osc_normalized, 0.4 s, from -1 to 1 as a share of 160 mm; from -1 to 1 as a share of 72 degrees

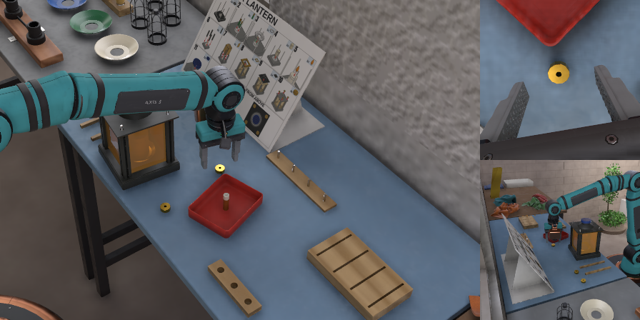R 660 -324 864, 0 0 -100, -79 62 0, 70. Base. Camera -427 -956 2105, 63 33 -70, 50 -86 4

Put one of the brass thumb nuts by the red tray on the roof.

[0.007, -0.016, -0.181, 0.000, 0.000, 0.000, 0.35, 0.000, 0.000, 0.000]
